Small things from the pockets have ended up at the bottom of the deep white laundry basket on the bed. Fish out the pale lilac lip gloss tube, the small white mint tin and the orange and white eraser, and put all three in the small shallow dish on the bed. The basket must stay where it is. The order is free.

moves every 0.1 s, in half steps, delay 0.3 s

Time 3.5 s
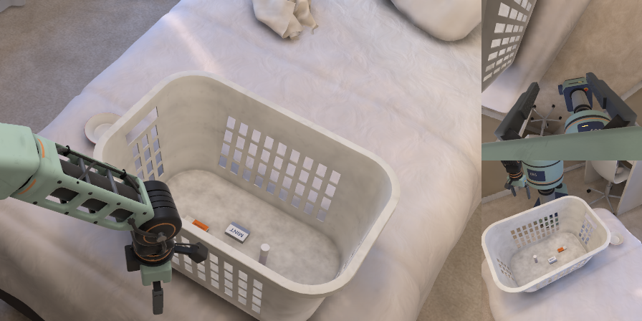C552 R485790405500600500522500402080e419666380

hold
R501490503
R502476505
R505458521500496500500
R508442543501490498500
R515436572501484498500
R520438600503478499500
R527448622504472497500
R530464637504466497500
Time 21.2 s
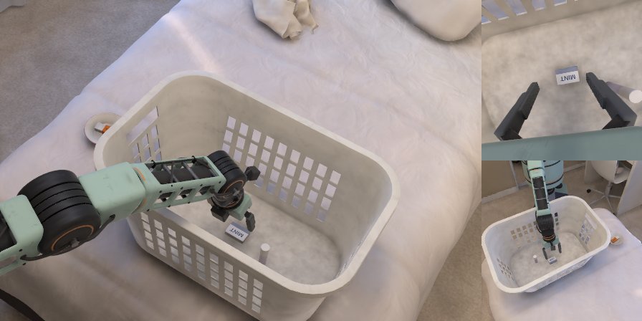C552 R524842478518596522584497446080e447742412

R500534500
R500522500500500500496
R496512503
R491506504499500502492
R484502507
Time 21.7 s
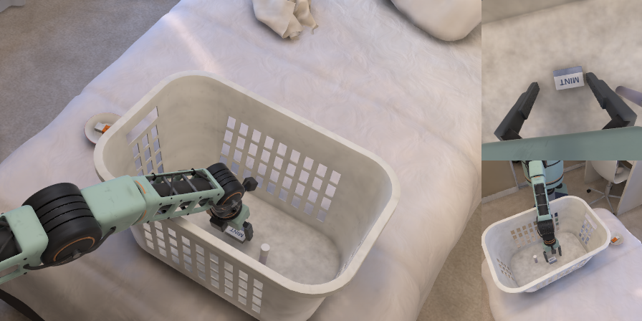C552 R524852478517596522585497447080e447751412

R478502511496500503489
R468502517
R461502522495500504496
R454502525497500505500
R454504525497500505497
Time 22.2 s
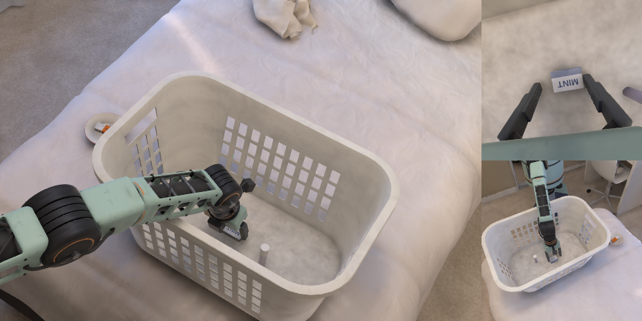C552 R522853479517596521585497447068e446753413

R458504523497500505500
R465502517
R474502513498500504500
R482502508
hold
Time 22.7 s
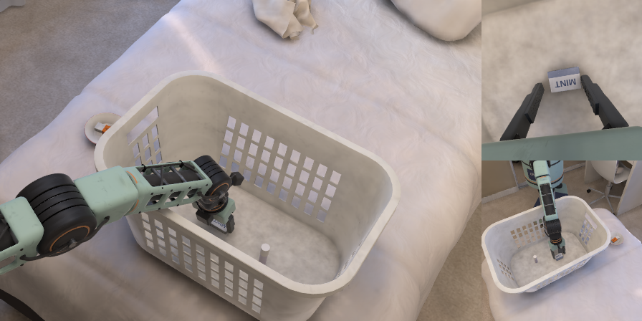C552 R515854483514597519585498447061e444750417

hold
hold
hold
R500502500499502502500
R500504500500504500500
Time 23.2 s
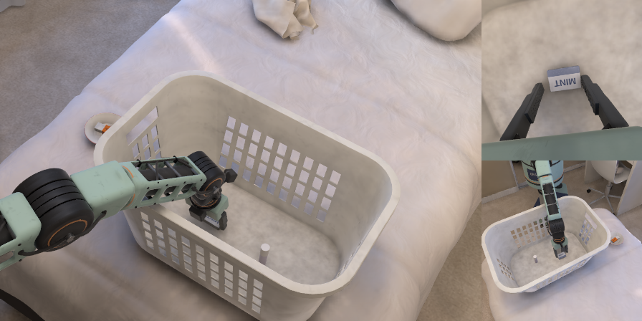C552 R511855485513598518585499447061e443749418

R502506501
hold
R500502500500502500500
hold
hold
R500500500500500500460
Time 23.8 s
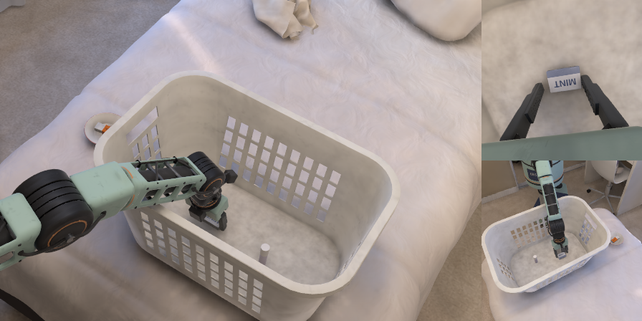C552 R511855485513598518584499445061e442751418

R500498500500500500460
R500498500500500500460
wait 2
R500500500500500500460
R500500500500500500490
R500500500500500500490
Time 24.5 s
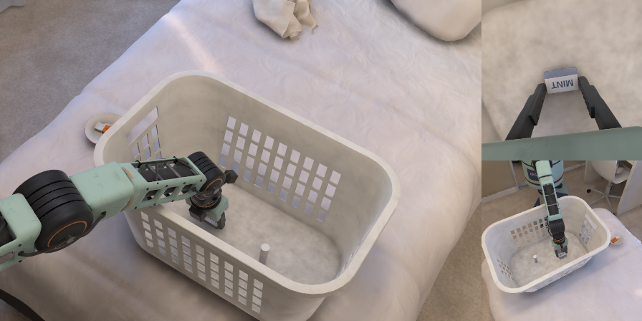C552 R511856485513598518583499445049e442751418

R498500499500500500490
hold
hold
R500498500
hold
hold
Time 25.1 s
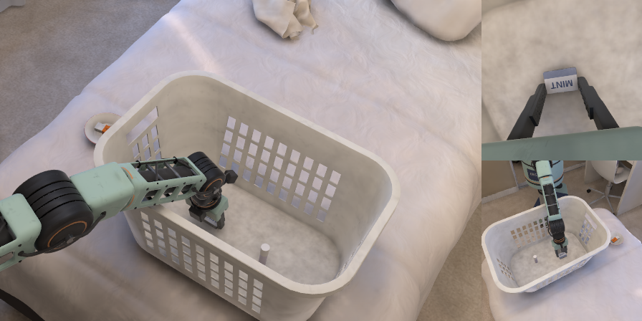C552 R511856485513598518583499445049e442751418

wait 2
R500488500
R500474500
R500450500
R497426501
R496400503
R492378507
R487362511
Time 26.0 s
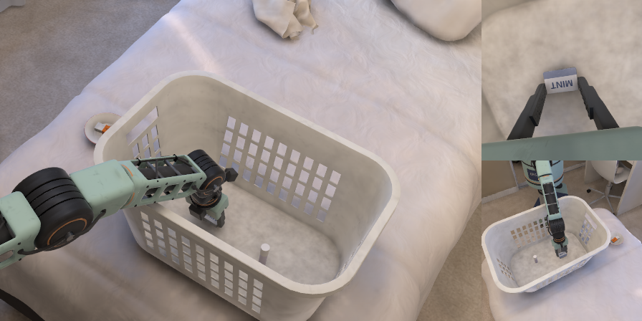C552 R511853485513598518583499445049e443748418

R480352516
R473348524
R467348532
R458352539500498500500
R452356546
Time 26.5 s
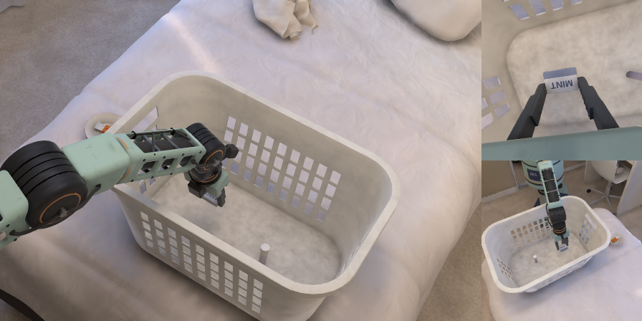C552 R510832486513598518583499445049e441729418

R445362554503496499500
R437368561505496498500
R429378571508494498500
R421386578509494496500
R412400586509494496500
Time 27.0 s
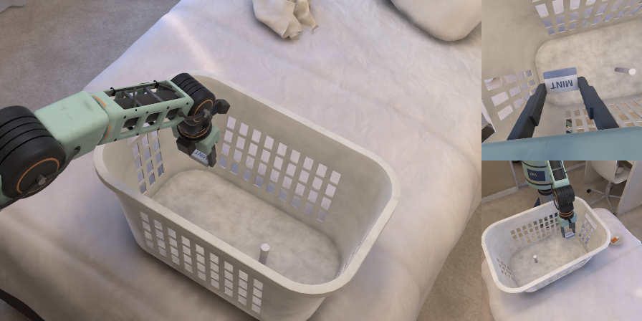C552 R502804494513597518584499446049e434711418

R405414594511492497500
R399434602512492495500
R394452606512492495500
R390480609512492495500
R390504609513492493500
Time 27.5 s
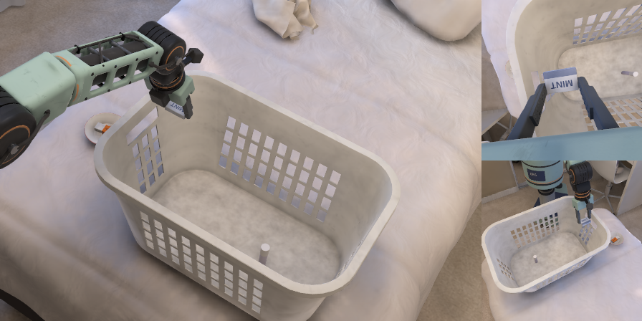C552 R488783508514596524586500449049e424700421

R395536604513492493500
R402562599513492493500
R410586590512492495500
R421604582512492495500
R430618569512492495500
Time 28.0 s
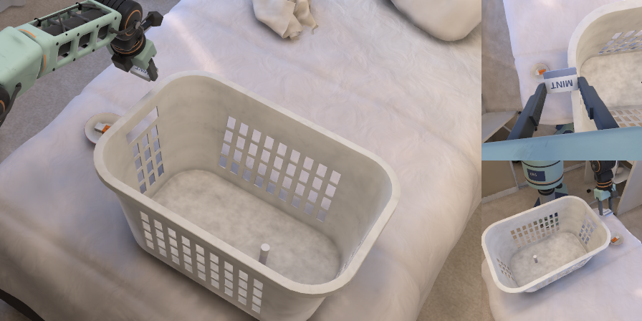C552 R468780528516593532588501453049e414699429

R439628562510492494500
R449636552510494494500
R455642544509496496500
R462648536509496496500
R471648528506496497500
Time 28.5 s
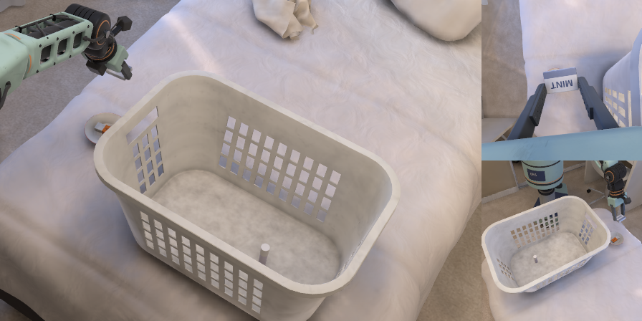C552 R453799544518590539591501458049e408710439

R478642520
R485630515
R491610509
R493588505
R496564503
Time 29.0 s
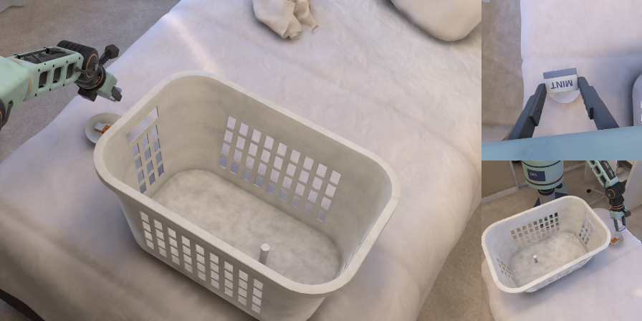C552 R446826551519588544592500461049e405728446

R498542499
R500524500
hold
hold
hold
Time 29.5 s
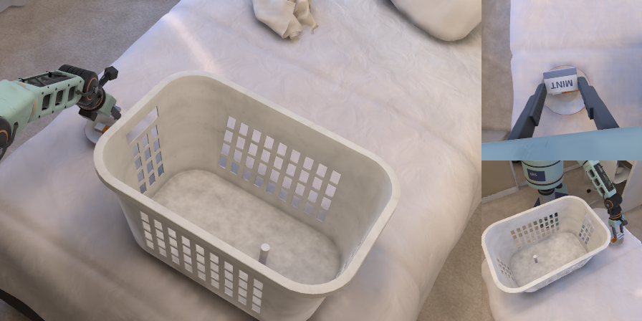C552 R445843552519588544592500461049e404744449

hold
R498510499
R498522499
R498534499501498498500
R498538499
R500532500
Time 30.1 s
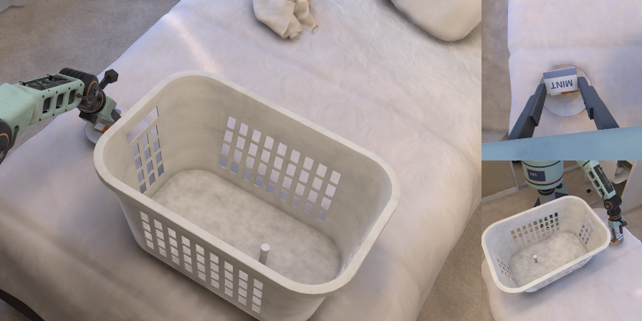C552 R445844552519588544592500461049e404745449

R500526500
R500518500
R500512500
hold
hold
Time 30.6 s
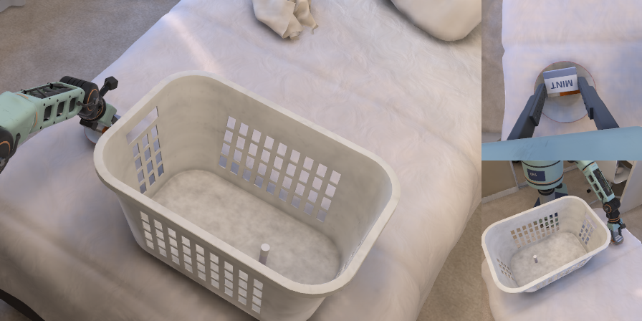C552 R445851552519587545592500462049e404750449

hold
hold
R499498497500500500510
R499498497500500500506
hold
R500498500
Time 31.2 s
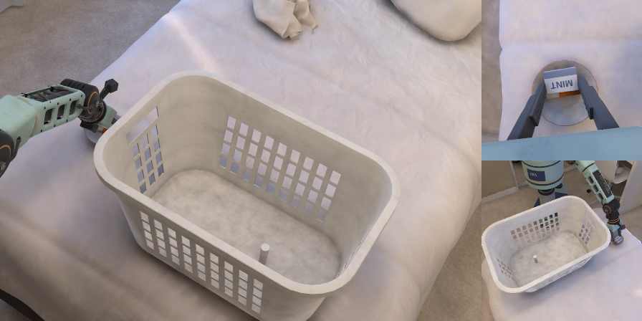C552 R445852552519587545592500462049e404752449

hold
hold
R500500500
hold
hold
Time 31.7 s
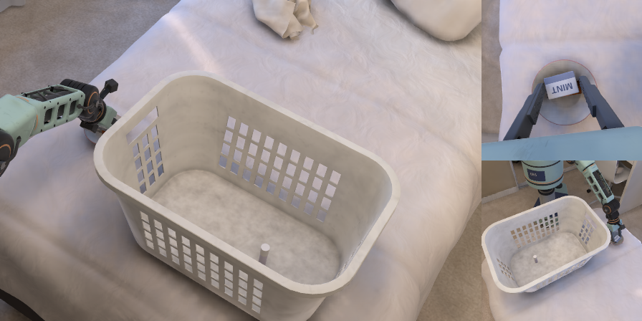C552 R445852552519587545592500462055e404752449

R500482500
R500462500
R500432500
R501406498
R501378498499502502500
R503358495499504502500
R507346492496510503500
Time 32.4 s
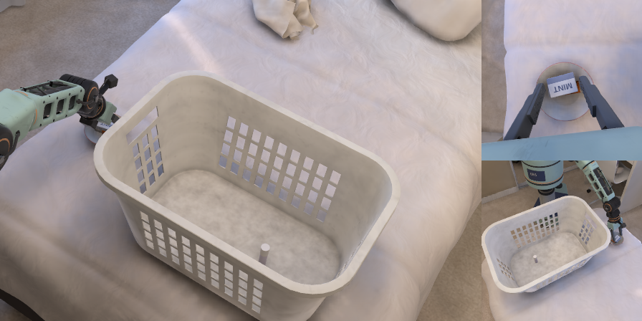C552 R445847552519587545592500462055e404748449

R512342486495518504489
R518342480493524505500
R526344473492530507500
R536348463492534507500
R547354453492538507500
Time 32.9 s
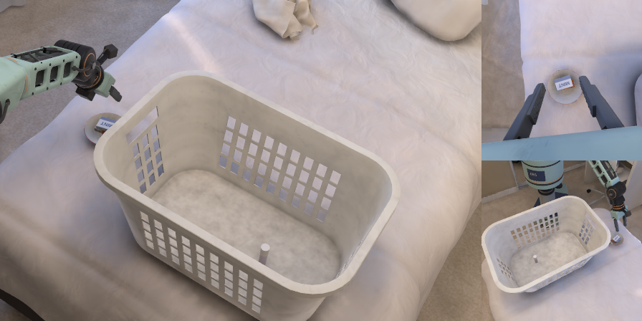C552 R446820551520588543590501457055e404727447

R561366438493540505500
R576382423493542505500
R593406410494546503500
R606428398492548502500
R613452391493548501500
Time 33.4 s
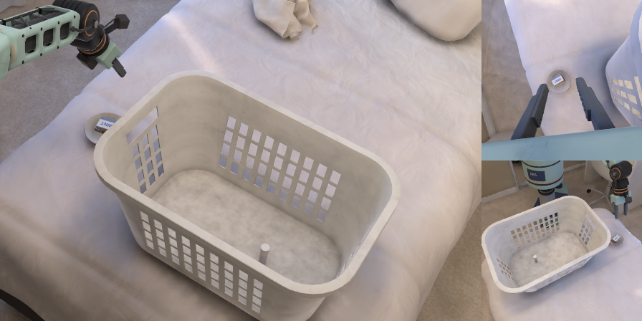C552 R454793543525591534578502438044e401709442

R617470386493548501500
R621488384494548499500
R621498384496548498500
R619508383496548495500
R619514383496548495500
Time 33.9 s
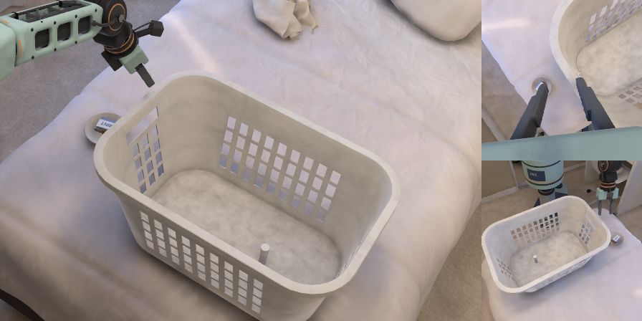C552 R474782524532592521556499417044e405700436

R619518383497546494500
R618524385498544495500
R617532386499540493500
R616538388500538491500
R614546392500534491500
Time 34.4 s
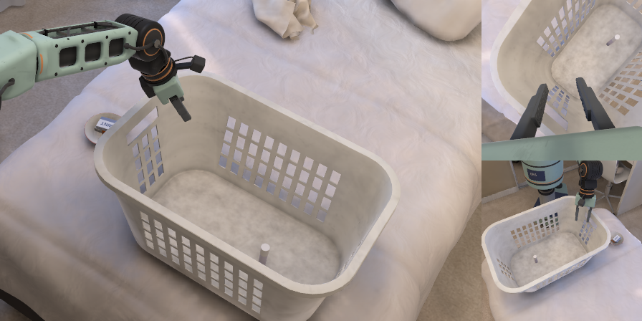C552 R496783502539592508528496404044e411699432

R612552392500530491500
R611560394499524493500
R606570398500518496500
R601580403
R596592409
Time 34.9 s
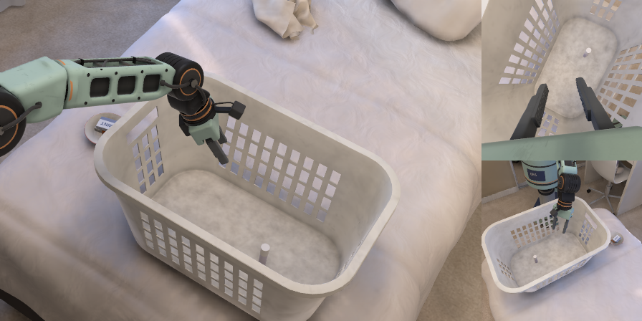C552 R520793479544590498503496400044e422706427

R587602416
R580612425
R564616437
R549612452
R533600468
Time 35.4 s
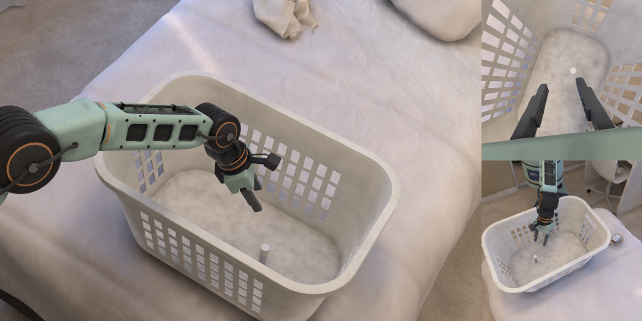C552 R536808464545589495498496400044e433716423

R520584481
R510564490
R503544495
R501524498
hold
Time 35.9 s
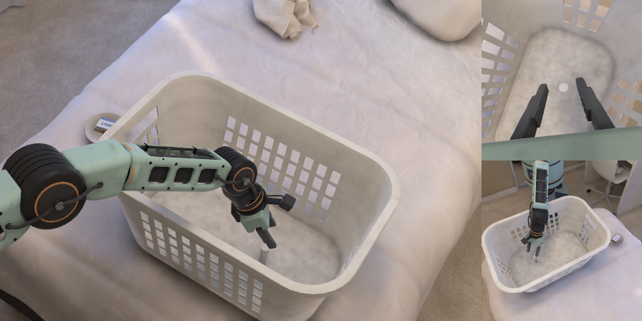C552 R544827456545589495498496400044e441733418

hold
R500500500
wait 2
R499516502500500500492
R499532502
R496552503501500503500
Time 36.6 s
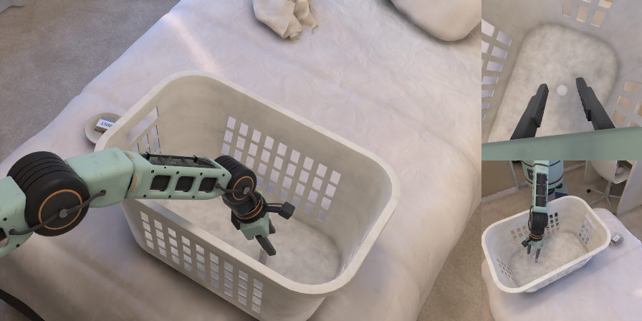C552 R545832456545589496499496400044e442738418

R497562501
R497560501501500503500
R498554499
R500538500
R500526500
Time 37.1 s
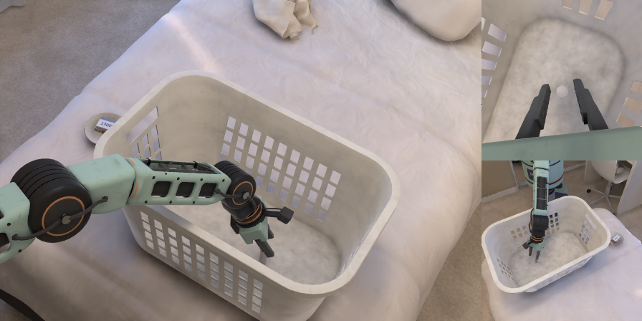C552 R544838456544590496499496400036e443743418

hold
R500508500
hold
hold
hold
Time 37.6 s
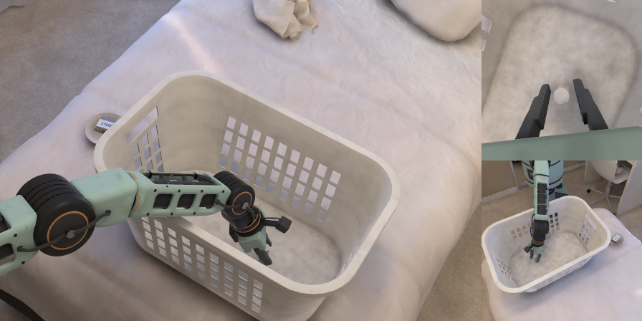C552 R544845456543590496499496400036e444751417

R498500499500500500464
hold
hold
R500498500
hold
hold
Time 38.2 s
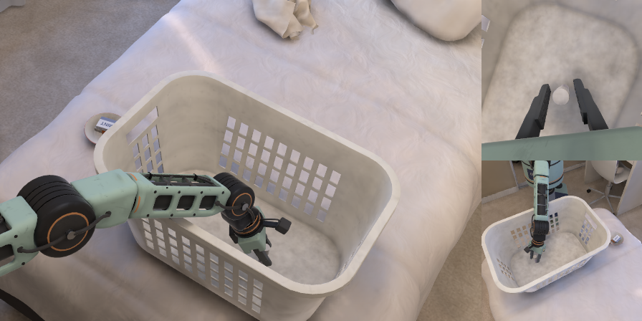C552 R544846456543590496499496400027e444751417

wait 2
R500488500
R500472500
R499448502
R496424503
R492400507
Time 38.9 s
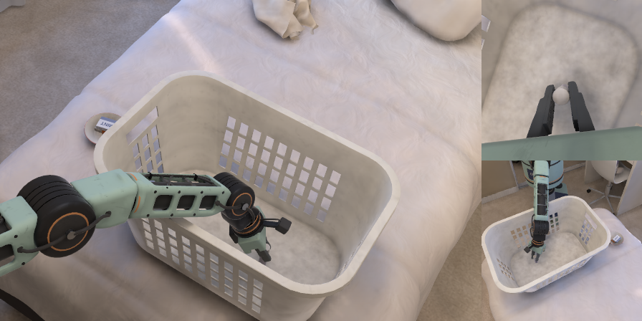C552 R544846456543590496499496400019e444751417

R484380512
R472364521
R463358530
R450358541
R442362548499500502500
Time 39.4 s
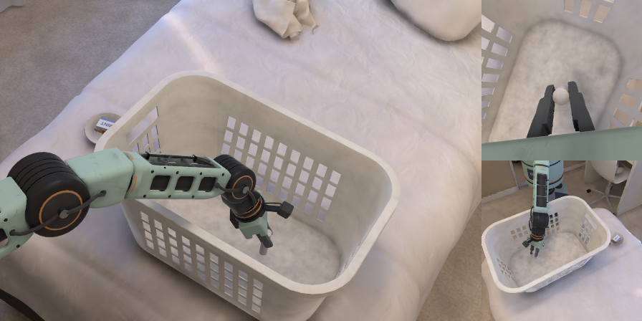C552 R543830457544590496499496400019e442738418

R432370558
R423376565499496502500
R415386572498490504500
R408394580500484504500
R402404583499476506500
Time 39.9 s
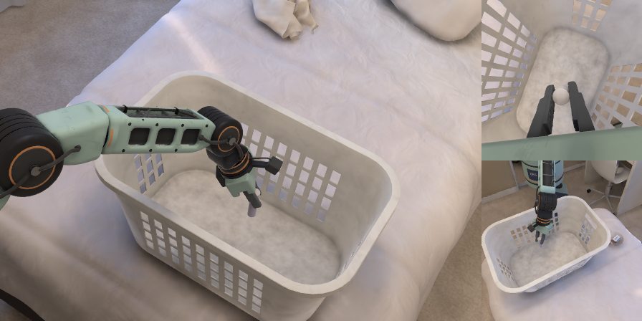C552 R534804466543590496499496400019e434717422

R399410588499472506500
R393420592498466508500
R387428598500464509500
R385438601500460509500
R381446604501458507500
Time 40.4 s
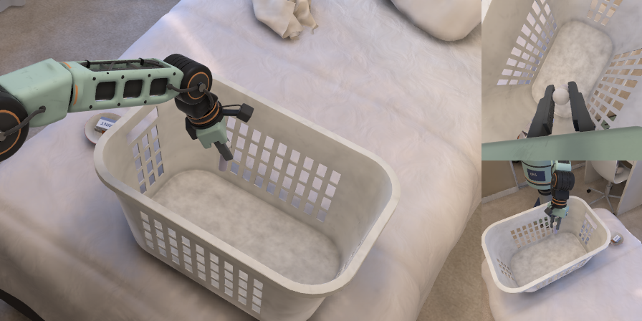C552 R517785481541591501511496401019e422702425

R381454604502456505500
R378462606502454505500
R378472606503452504500
R377480608503452504500
R377490608505452503500
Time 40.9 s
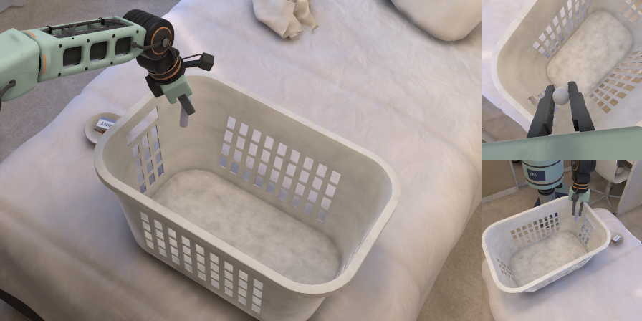C552 R495775500535593511537497407019e413693426

R377502608506452501500
R380526605506452501500
R385550601505454498500
R394576593506456497500
R405596582506456497500
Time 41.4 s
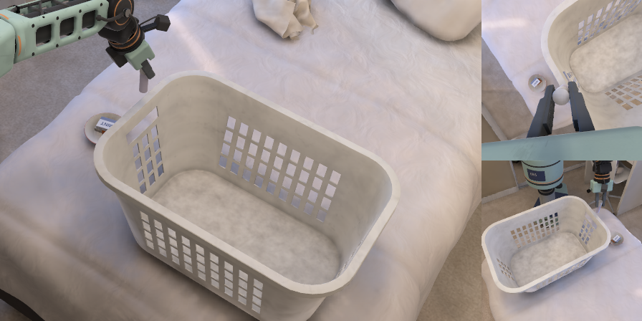C552 R472772520528593523564499423019e406692429

R416614570508460498500
R427624563508462498500
R438634555507466495500
R447640546507468495500
R456648538505474496500
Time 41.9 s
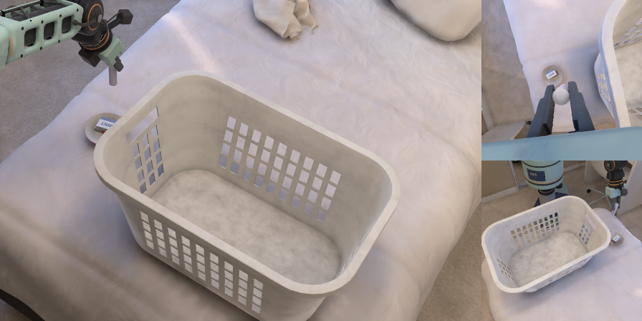C552 R454788537522592533583501444019e403698436

R466648529505482498500
R475642521504488497500
R481630514
R489610508
R494590503
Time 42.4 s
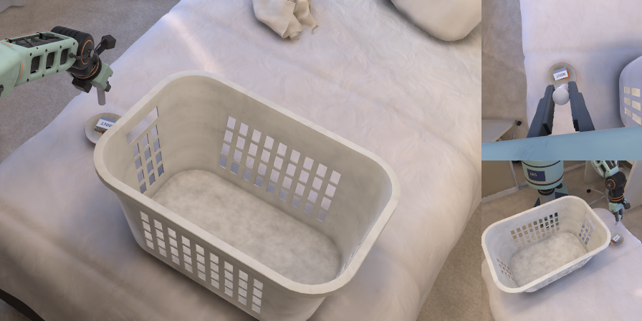C552 R445814545517590540591500459019e404714443

R496566500
R497544501
hold
hold
R500504500
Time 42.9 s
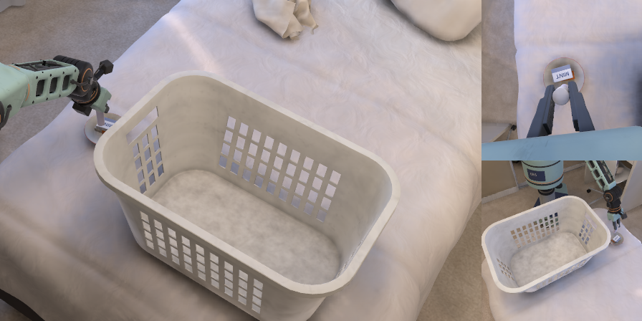C552 R443834546517590541592500461019e404728447

hold
hold
hold
R500514500
R500532500
